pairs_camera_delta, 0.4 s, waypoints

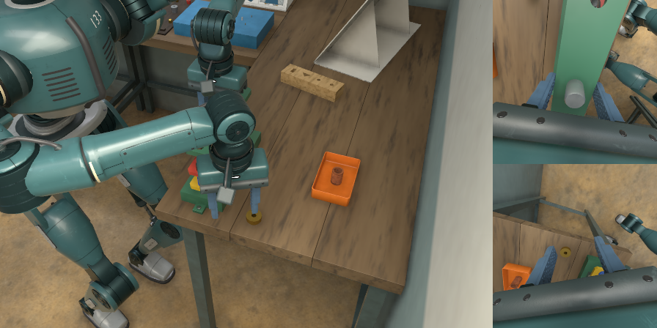R -21 78 794, 1 70 72, -99 12 -10, 60. L -56 -103 962, 1 70 71, -93 -25 26, 58. Base. Camera 765, -2 -71 -70

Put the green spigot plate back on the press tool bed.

R: position x=-1 y=-1 z=+0 rotation rx=+0.0 ry=+0.1 rz=+0.0 | L: position x=+1 y=-1 z=-1 rotation rx=-0.1 ry=+0.0 rz=-0.1 grip=-11 | base forward=+0 left=+0 turn_left=+0.0
